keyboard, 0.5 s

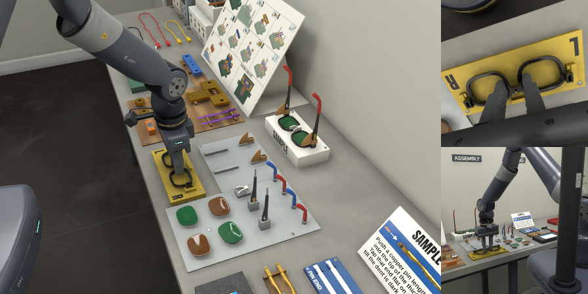R -121 632 729, 0 100 0, -34 0 94, 24. Base. Camera 657, -2 62 78, 100 3 0

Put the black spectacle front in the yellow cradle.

> d1 f3 z13
